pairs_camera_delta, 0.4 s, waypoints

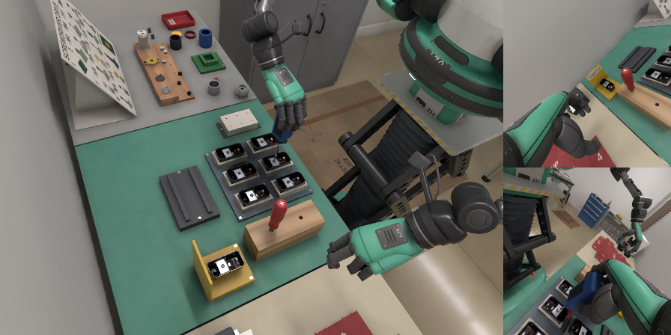R 89 -122 838, -2 64 76, 61 61 -50, 36, tips 12 21 124, 22 71 125, 4 73 125, -13 66 122, -27 67 109. L 186 164 623, -12 57 82, 97 -10 20, 54, tips 15 -12 124, 23 -81 125, 6 -81 126, -10 -40 66, -21 -40 59. Base. Camera 1584, 11 -59 -80

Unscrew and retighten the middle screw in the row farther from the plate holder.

R: position x=-1 y=+0 z=+0 rotation rx=+0.2 ry=-1.3 rz=-1.9 grip=-15 thumb thumb_x=+7 thumb_y=+42 thumb_z=-17 index index_x=-2 index_y=-23 index_z=-8 middle middle_x=+0 middle_y=-15 middle_z=-5 ring ring_x=+1 ring_y=-6 ring_z=-2 little little_x=+0 little_y=+0 little_z=+0 | L: position x=+1 y=+1 z=+1 grip=+1 thumb thumb_x=+0 thumb_y=+1 thumb_z=+0 index index_x=+0 index_y=+0 index_z=+0 little little_x=+0 little_y=+0 little_z=+0 | base forward=+0 left=+0 turn_left=+0.0
